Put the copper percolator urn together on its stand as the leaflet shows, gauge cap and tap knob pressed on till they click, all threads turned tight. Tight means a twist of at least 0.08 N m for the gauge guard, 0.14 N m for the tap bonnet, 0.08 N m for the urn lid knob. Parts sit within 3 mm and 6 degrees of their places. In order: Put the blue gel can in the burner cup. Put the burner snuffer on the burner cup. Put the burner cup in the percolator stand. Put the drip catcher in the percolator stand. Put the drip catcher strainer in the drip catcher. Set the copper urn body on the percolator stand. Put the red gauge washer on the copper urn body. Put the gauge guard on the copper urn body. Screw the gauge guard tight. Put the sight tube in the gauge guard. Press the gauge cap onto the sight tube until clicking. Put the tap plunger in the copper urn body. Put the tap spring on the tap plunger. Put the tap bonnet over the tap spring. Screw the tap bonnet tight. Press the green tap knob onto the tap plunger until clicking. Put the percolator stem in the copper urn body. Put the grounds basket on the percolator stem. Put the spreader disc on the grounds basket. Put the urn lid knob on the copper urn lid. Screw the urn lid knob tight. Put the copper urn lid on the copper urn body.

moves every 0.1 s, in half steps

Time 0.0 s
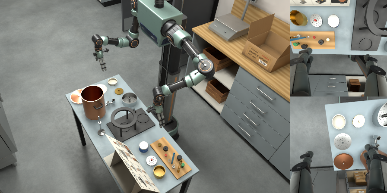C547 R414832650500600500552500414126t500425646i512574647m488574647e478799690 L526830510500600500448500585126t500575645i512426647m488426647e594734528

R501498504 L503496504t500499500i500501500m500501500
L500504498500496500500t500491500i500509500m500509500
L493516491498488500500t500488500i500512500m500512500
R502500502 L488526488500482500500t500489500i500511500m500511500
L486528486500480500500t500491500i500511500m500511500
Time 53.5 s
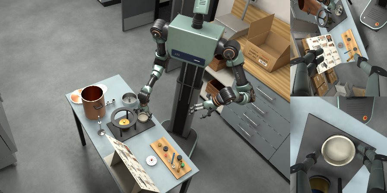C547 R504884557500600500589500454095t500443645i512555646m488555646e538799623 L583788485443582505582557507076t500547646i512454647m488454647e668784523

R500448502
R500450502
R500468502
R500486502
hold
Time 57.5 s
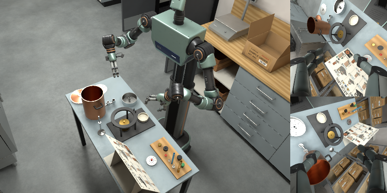C547 R454788572519582446514443419095t500443645i512556646m488555646e470784665 L518788501448582526579557476076t500547646i512454647m488454647e611784506

B511465422
B510465422
B510466424
B510467427
B509471435
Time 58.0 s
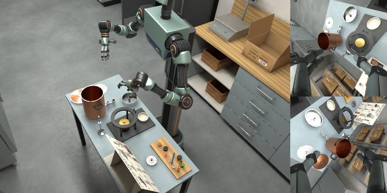C547 R431789621502582442488443419095t500443645i512556646m488555646e475783701 L470788534459582540568557453076t500547646i512454647m488454647e565784508

B508473441
B508477448
B506482458
B505486467
B503490477
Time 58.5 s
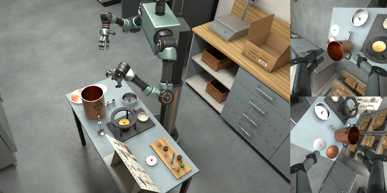C547 R426789649492582443475443422095t500443645i512556646m488555646e483783722 L450788556466582546559557442076t500547646i512454647m488454647e537784516

B502495489
hold
hold
hold
hold
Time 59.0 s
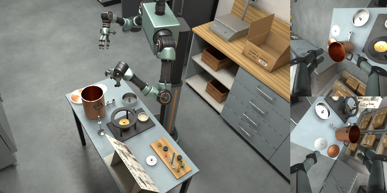C547 R426788650492582443474443422095t500443645i512556646m488555646e484784724 L449788557467582547558557442076t500547646i512454647m488454647e534784517

hold
hold
hold
hold
hold
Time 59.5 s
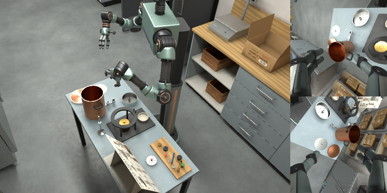C547 R426789650492582443474443422095t500443645i512556646m488555646e484784724 L449788557467582547558557442076t500547646i512454647m488454647e534784517

L515518478499494494500t500495500i500505500m500504500
L526538456500488488500t500488500i500512500m500511500
L537558436500482484500t500488500m500511500
L544572423499478480500t500489500i500512500m500512500
L545578417497476476500t500488500i500512500m500512500
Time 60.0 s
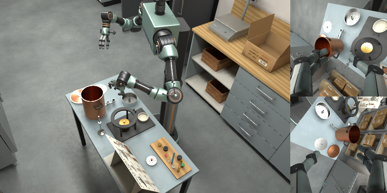C547 R426788650492582443474443422095t500443645i512556646m488555646e484784724 L457803542472587542574547451050t500534646i512467647m488466647e548769503

L543578419494474475500t500488500i500512500m500512500
L541578421494474475500t500495500i500504500m500505500
L541580421492474475500t500495499i500504499m500505499
L545578421493474477500t500496500i500504500m500504500
L550578422493474477500t500496499i500503499m500503499
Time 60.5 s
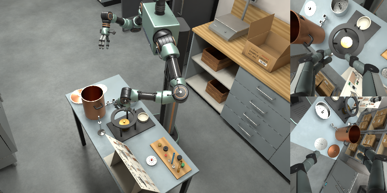C547 R426789650492582443474443422095t500443645i512556646m488555646e484784724 L467822523483593533590528468031t500524645i512476646m488476647e556758498

L554578422493474479500t500492498i500506499m500506499
L558576423492474483500t500499500i500501500m500501500
L560572423490472485500t500495499i500504499m500504499
L562570425490472485500t500502502i500500501m500500501
L565568428490474487500t500502501
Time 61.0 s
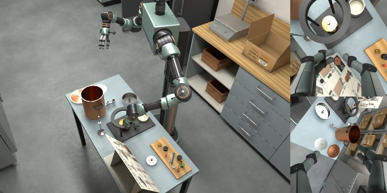C547 R426789650492582443474443422095t500443645i512556646m488555646e484784724 L484845499493597522599509493022t500520645i512480646m488480646e561757499

L569568428488474490500
L571564427488472490500
L575562429487472492500
L577560431487472492500
L577558431485472492500
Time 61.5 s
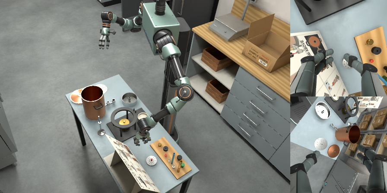C547 R426788650492582443474443422095t500443645i512556646m488555646e484784724 L505863479497599510598501519025t500522646i512479647m488479647e565759502

L577558431485472494500
L574554435487474496500
L563546447489478495500
L543532462492484497500
L523518479494490499500
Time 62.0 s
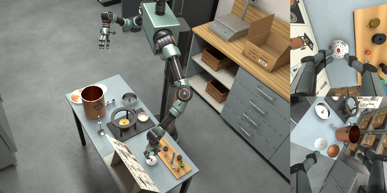C547 R426788650492582443474443422095t500443645i512556646m488555646e484784724 L521876464500600501592500538025t500522646i512479647m488479647e564766506

L507504495
hold
hold
hold
hold
L500496502
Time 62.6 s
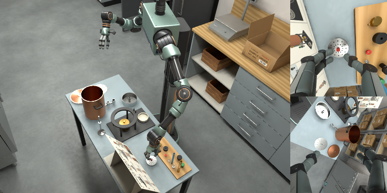C547 R426789650492582443474443422095t500443645i512556646m488555646e484784724 L521876464500600500592500539025t500522646i512479647m488479647e564767507

hold
hold
hold
L503518504
L505538505t500496500i500504500m500504500
L503546506t500496499i500503499m500503499
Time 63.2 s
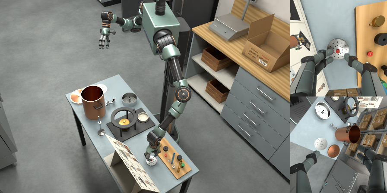C547 R426789650492582443474443422095t500443645i512556646m488555646e484784724 L521880464500600500592500539024t500521646i512480647m488480647e562770509

L501540504t500497500i500503500m500504500
L501524504t500495500i500505500m500506500
L502508502m500505500
Lt500495500i500505500m500506500
L502498502t500495500i500505500m500506500
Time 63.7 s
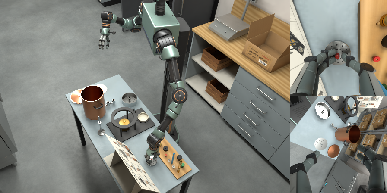C547 R426789650492582443474443422095t500443645i512556646m488555646e484784724 L521886464500600500592500539011t500514645i512486647m488487647e558776512

Lt500495500i500505500m500505500
Lt500495500i500505500m500506500
Lt500497500i500505500m500501500
Lt500501500i500505500
Lt500497498i500501499m500504498
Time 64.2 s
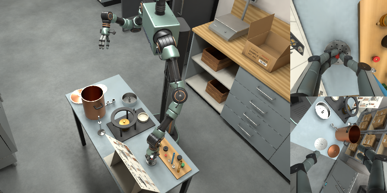C547 R426789650492582443474443422095t500443645i512556646m488555646e484784724 L521886464500600500592500539002t500511646i512493647m488490647e558776512

Lt500496498i500501499m500506498
Lt500495498m500505498
Li500501499
L502494502
L501478504500502500500
L499460510500504500500
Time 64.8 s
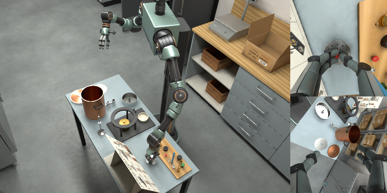C547 R426789650492582443474443422095t500443645i512556646m488555646e484784724 L521885465500600500592500538000t500509645i512492646m488492647e559774511

L497456539500510498500
L496464569500518500500
L492472588500522502500
L490478598500522500500
L490482600500522500500
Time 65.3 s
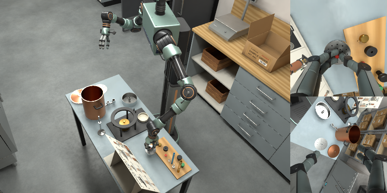C547 R427788650492582443474443422095t500443645i512556646m488555646e484784724 L519876482500600499597500523000t500509645i512492646m488492647e572765510

L490486602502522500500
L492486598502520500500
L492486600500520500500
L492488600500520502500
L492490600500520502500
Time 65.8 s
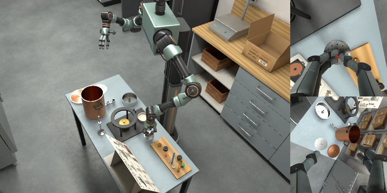C547 R426789650492582443474443422095t500443645i512556646m488555646e484784724 L516873510500600499600500504000t500509645i512492646m488492647e580768518

L494490600500520500500
L492492602500522500500
L488496601500522500500
L484498599500522500500
L475502594502522500500
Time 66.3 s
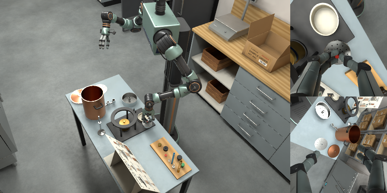C547 R426788650492582443474443422095t500443645i512556646m488555646e484784724 L513871537499600499599500484000t500509645i512492646m488492647e585780544

L466506590502522500500
L461506570502518500500
L467504549502512498500
L481502523
hold
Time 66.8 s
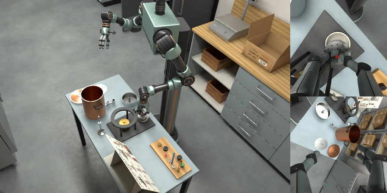C547 R426789650492582443474443422095t500443645i512556646m488555646e484784724 L504873553501600500595500470000t500509645i512492646m488492647e578789568

L502500500
hold
L504500501
L508510513496500503500
L512520525497500505500
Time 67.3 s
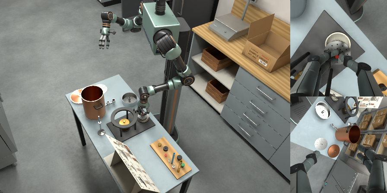C547 R426789650492582443474443422095t500443645i512556646m488555646e484784724 L505874554500600500595500470000t500509645i512492646m488492647e578788571

L509522521
L505522507
L502528500498500500500
L502530498
L502518498
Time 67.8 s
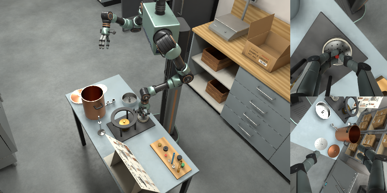C547 R426789650492582443474443422095t500443645i512556646m488555646e484784724 L506881557499600498595501470000t500509645i512492646m488492647e576789575

hold
hold
hold
hold
L502500500
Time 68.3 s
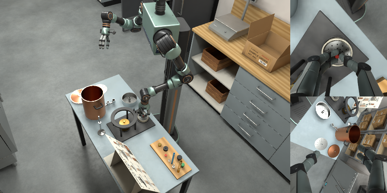C547 R426789650492582443474443422095t500443645i512556646m488555646e484784724 L506882557499600498595501470000t500509645i512492646m488492647e576789574

L502502498
hold
hold
hold
L500498500
L498498502t500497499m500503499
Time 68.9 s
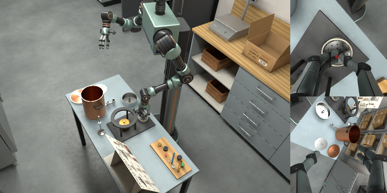C547 R426789650492582443474443422095t500443645i512556646m488555646e484784724 L506882557499600498595501470000t500509645i512492646m488492647e576789574

Lt500500499i500499500m500500499
Lt500506500i500493500m500494500
Lt500510500i500490500m500490500
Li500490501m500490501
Li500493501
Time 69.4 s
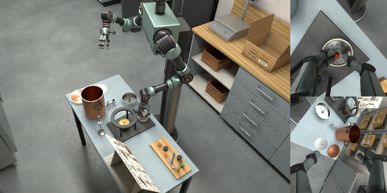C547 R426789650492582443474443422095t500443645i512556646m488555646e484784724 L505882557499600498595501470018t500518645i512483646m488483647e576789575

Lm500497500
Li500499500
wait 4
L502496500
L502476500
L502454500
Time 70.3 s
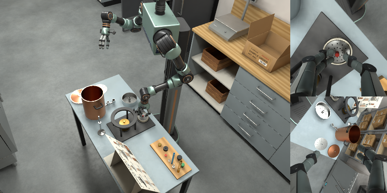C547 R426789650492582443474443422095t500443645i512556646m488555646e484784724 L505880557499600498595501470020t500519645i512481647m488481647e577789575

L502446498
L502452500
L502470500
hold
hold
hold
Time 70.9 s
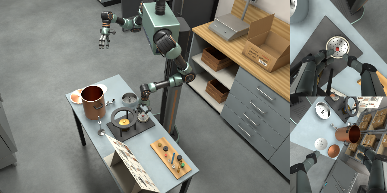C547 R426789650492582443474443422095t500443645i512556646m488555646e484784724 L505871557499600498595501470020t500519645i512481647m488481647e580787575

hold
L491486509508508503500t500504500i500497500m500497500
L481470523517518504500
L470456532523526507500i500497500m500497500
L465450537525528509500
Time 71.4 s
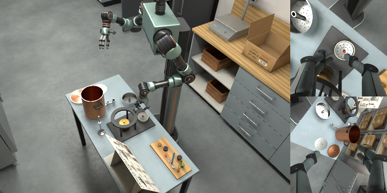C547 R426789650492582443474443422095t500443645i512556646m488555646e484784724 L500864563496599511590509458027t500523645i512479647m488479647e579788573

L470456532521526509500
L479466525517520508500
L490482514
L497494505504502501500
hold
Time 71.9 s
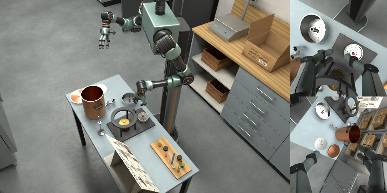C547 R426789650492582443474443422095t500443645i512556646m488555646e484784724 L496858568493597522584517449028t500523645i512478647m488478647e577789571

hold
B500500501
B501500509
L502498500 B503501525
B505502542
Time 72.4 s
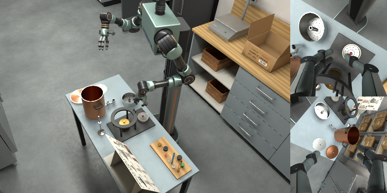C547 R425788645494582443478443421095t500443645i512556646m488555646e481784722 L499858565492597522587517453028t500523645i512478647m488478647e578789572

B506503556
B506503564
B507503566
B507502562
B505502553
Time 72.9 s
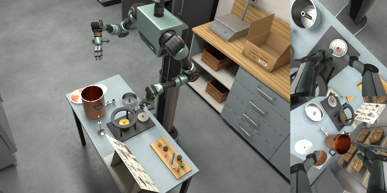C547 R421789617507582443495443418095t500443645i512556646m488555646e458784704 L510858555488597520595518472028t500523645i512478647m488478647e587789580

B503502540
B502501523
hold
hold
hold
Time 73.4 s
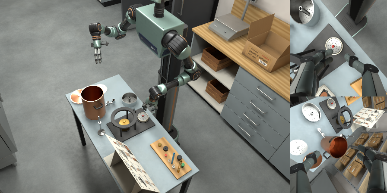C547 R421789607511582444502443418095t500443645i512556646m488555646e451784696 L515858553486597519596518480028t500523645i512478647m488478647e590789583

hold
hold
hold
R488522498498494500500t500511500i500492500m500492500 L479480497505506505500
R469550496496486501500t500515500i500488500m500487500 L455460494510514511500
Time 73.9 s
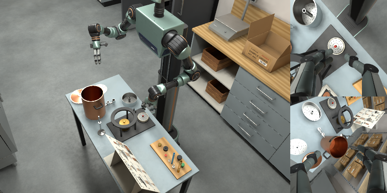C547 R419792607513581443504442418087t500448645i512552646m488552646e452784696 L512855553484596521595521477028t500523645i512478647m488478647e589790582

R452576493494480501500t500513500i500488500m500487500 L428448488512522516500
R442592490492476501500t500506500i500488500m500487500 L407444487515526520500
R438598491492474501500i500488500m500488500 L397450484517526522500
R436600491490474501500t500502500i500488500m500488500 L389458483518528526500
R438598491490476503500t500505500i500488500m500488500 L389474483518528526500
